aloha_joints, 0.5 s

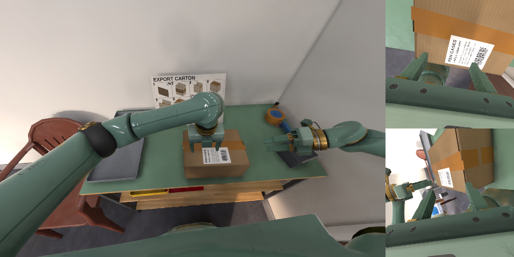R joints 96 95 -121 112 -43 51 150, 357 -328 218, 29 80 -52, -4 -53 -84, 60. L joints 72 -1 -78 91 109 -123 125, 382 -87 202, 1 -4 -100, -8 -100 4, 84. Torso joints 379. Base. Head -7 50. Camera 128 -9 632, 64 -8 -77, -12 -99 0
[1.262, -0.026, -1.369, 1.584, 1.905, -2.145, 2.187, 0.76, 1.680, 1.660, -2.112, 1.957, -0.757, 0.883, 2.623, 0.55, 0.379, 0.000, 0.000, 0.000, -0.121, 0.872]

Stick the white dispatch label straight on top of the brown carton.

[1.338, 0.382, -1.222, 1.949, 2.133, -2.156, 2.153, 0.76, 1.691, 1.711, -2.064, 1.901, -0.768, 1.035, 2.564, 0.55, 0.380, 0.000, 0.000, 0.000, -0.118, 0.872]
